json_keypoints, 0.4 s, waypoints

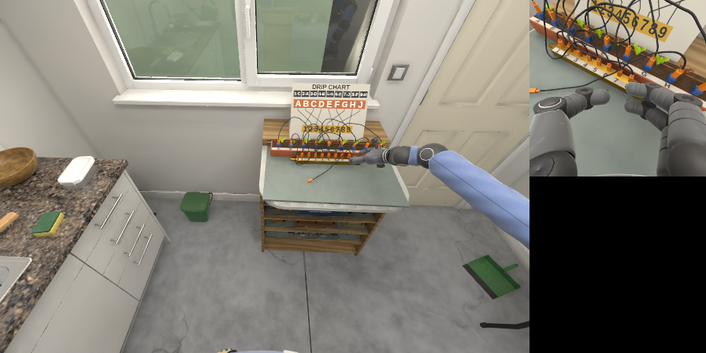R 972 -438 967, 70 30 -65, 42 -91 4, 22, tips 0 -23 159, 15 21 160, -15 21 160. Base. Camera 137 -8 1710, 68 2 -73, 2 -100 -1
{"arm": {"points": [888.0, -473.3, 1045.1, 963.0, -418.7, 966.2, 980.6, -456.3, 967.9], "thumb": [0.0, -22.9, 158.8], "index": [15.2, 21.0, 160.4], "middle": [-15.2, 21.4, 160.1]}, "base": [0.0, 0.0, 0.000]}

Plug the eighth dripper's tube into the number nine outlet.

{"arm": {"points": [908.7, -437.2, 1068.9, 944.7, -390.3, 962.4, 980.0, -409.4, 974.1], "thumb": [0.0, -23.4, 158.8], "index": [15.2, 21.7, 160.7], "middle": [-15.2, 21.7, 160.0]}}
